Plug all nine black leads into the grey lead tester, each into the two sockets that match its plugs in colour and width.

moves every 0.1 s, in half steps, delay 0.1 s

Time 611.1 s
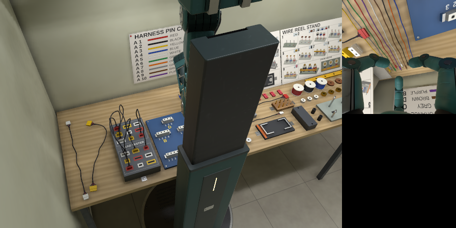C548 R529760509505596526417490555043t500471637i526515636m474515636e518703438

R552508495518556493500
R552512493518556493500
R551518489516558493500
R549522489514560492500
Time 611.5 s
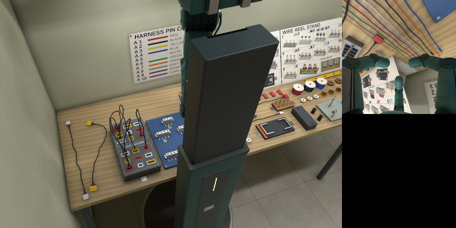C548 R542762508522592533447483583043t500471637i526515636m474515636e517703438

R548530484511560494500
R546538482509558496500
R535536484507546495500
R521526488505530497500
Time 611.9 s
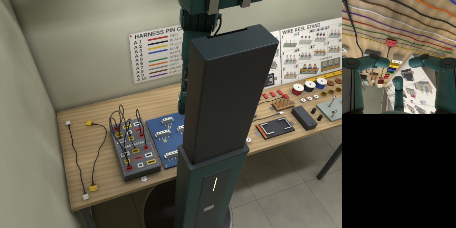C548 R553768504540588527487477596043t500471637i526515636m474515636e516703442

R510514492500516498500
hold
hold
hold
